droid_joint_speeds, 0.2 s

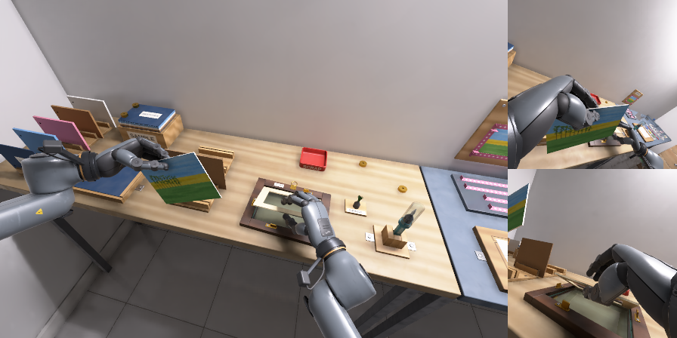R joints -24 11 -26 116 -28 0 51, 501 -88 920, 66 49 -56, 68 -7 73, 22, tips 16 27 123, 25 65 125, 6 65 125, -14 65 121. L joints 25 85 -51 101 3 45 144, 525 203 1063, -24 -94 -23, -97 25 -2, 0, tips 17 -40 123, 24 -53 124, 6 -52 125, -13 -51 121. Torso joints 677. Base. Head 0 45. Camera 132 0 1435, 71 0 -70, 0 -100 0

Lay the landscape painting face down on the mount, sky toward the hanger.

[0.17, 0.51, -0.23, 0.12, -0.12, -0.57, -0.05, 0.78, -0.001, 0.001, 0.005, 0.000, 0.000, 0.000, 0.000, 0.000, 0.000, 0.000, 0.000, 0.000, -0.19, -0.25, 0.13, -0.01, 0.42, 0.22, -0.07, 1.00, 0.000, 0.000, 0.000, 0.000, 0.000, 0.000, 0.000, 0.000, 0.000, 0.000, 0.000, 0.000, 0.000, 0.000, 0.000, 0.00, 0.00, 0.00]
